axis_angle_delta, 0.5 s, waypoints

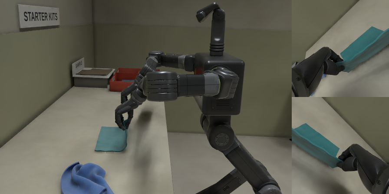R 419 -118 129, -3 0 -100, 100 8 -3, 0, tips 14 41 125, 21 53 126, 4 52 126, -12 47 122, -27 49 109. L 418 121 123, -4 0 -100, -100 5 4, 0, tips 15 -39 125, 25 -51 126, 5 -52 127, -12 -47 121, -27 -49 109. Base. Camera 320 1231 602, 1 -96 -29, -100 -2 4

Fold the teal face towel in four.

right position: 4.1 0.1 -1.4; rotation: -0.08 0.96 0.28 7.2; thumb: 0.3 2.4 -1.0; index: -0.1 -1.5 -0.6; middle: 0.1 -0.8 -0.4; ring: 0.0 0.0 0.0; little: 0.0 0.1 0.0
left position: 3.7 0.1 -1.4; rotation: 0.01 0.88 0.48 7.4; thumb: 0.3 -2.4 -1.0; index: -0.5 1.4 -0.6; middle: 0.0 0.9 -0.5; ring: 0.0 0.0 0.0; little: 0.0 0.0 0.0
base: 0.0 0.0 0.0
